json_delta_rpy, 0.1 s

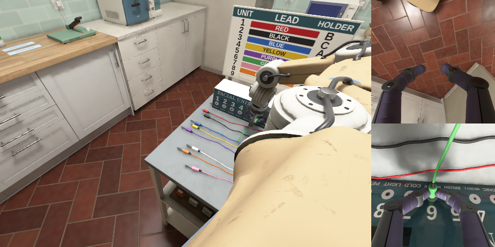R 134 -723 50, 0 -46 -89, 100 2 -1, 5, tips 0 -12 145, 0 10 146. L 325 294 188, 8 5 -100, -51 86 0, 25, tips 0 21 146, 0 -20 147. Base. Head -55 44. Camera 64 -68 588, 41 -59 -70, -82 -57 0

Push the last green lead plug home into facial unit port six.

{"right": {"grip": 0.00, "thumb": {"thumb_x": 0.0, "thumb_y": 1.1, "thumb_z": -1.0}, "index": {"index_x": 0.0, "index_y": -1.5, "index_z": -2.0}}}
